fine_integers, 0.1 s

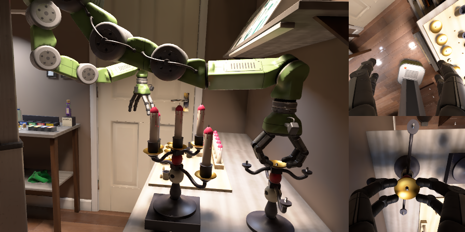R 456 -640 983, 0 0 -100, -70 71 0, 34, tips 18 -25 130, 18 25 130, -18 26 130, -18 -25 130. L 546 180 1011, 0 0 -100, 17 -99 0, 126, tips 18 74 147, 18 -74 147, -18 -74 147, -18 74 147. Base. Camera -173 -928 1217, 65 74 -17, 76 -65 4
45584,-64007,98251,-11957,29040,27,3390,1836,-2493,13011,1842,2497,13006,-1842,2556,12978,-1842,-2517,12994,54647,17988,101130,-31272,-2714,5,12610,1842,7401,14657,1842,-7408,14653,-1842,-7408,14653,-1842,7408,14653,0,0,0

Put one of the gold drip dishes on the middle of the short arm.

45607,-64054,98073,-11951,29043,-2,3180,1835,-2397,12964,1842,2356,12909,-1842,2433,12900,-1842,-2415,12984,54643,18002,101124,-31281,-2715,-4,12610,1842,7400,14657,1842,-7409,14653,-1842,-7409,14653,-1842,7408,14653,-4,-7,-2
